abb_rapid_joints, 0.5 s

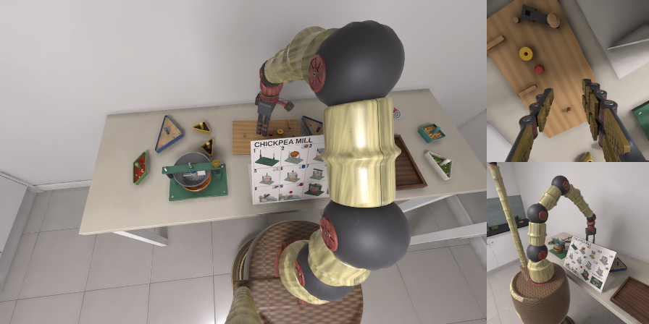R joints -7 14 30 91 1 45 -56, 587 69 138, -1 1 -100, -89 46 1, 45. Torso joints 262. Camera 42 189 873, 46 -2 -89, -5 -100 0
MoveAbsJ [-6.7,13.7,30.1,91.4,0.8,45.1,-56.4], vmax, fine, tool0;
g_MoveTo 45.4;
Set_torso [261.6];

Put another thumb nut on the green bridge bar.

MoveAbsJ [1.4,22.4,30.7,84.6,-0.2,41.9,-88.0], vmax, fine, tool0;
